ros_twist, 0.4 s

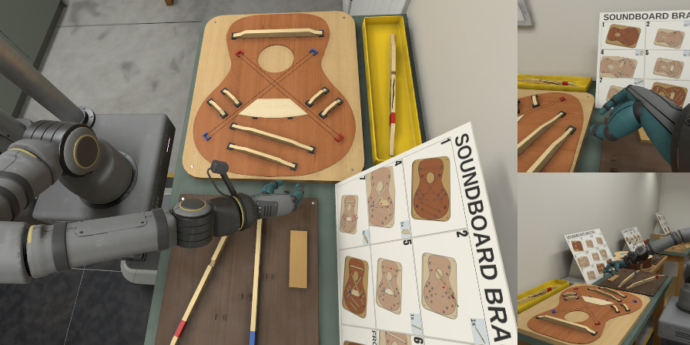R 494 -33 53, 23 68 -70, 96 -26 6, 13, tips 12 21 105, 13 58 106, 5 37 62. Base. Camera 506 -247 641, -11 38 -92, 99 6 -10

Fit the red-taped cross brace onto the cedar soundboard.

twist: {linear: {x: -0.149, y: -0.171, z: 0.002}, angular: {x: 0.00, y: 0.05, z: -0.07}}
gripper: {position: 0.013}
thumb: {thumb_x: 0.000, thumb_y: 0.000, thumb_z: 0.000}
index: {index_x: 0.000, index_y: 0.000, index_z: 0.000}
middle: {middle_x: 0.000, middle_y: 0.000, middle_z: 0.000}
cmd_vel: {linear: {x: 0.000, y: 0.000}, angular: {z: 0.000}}
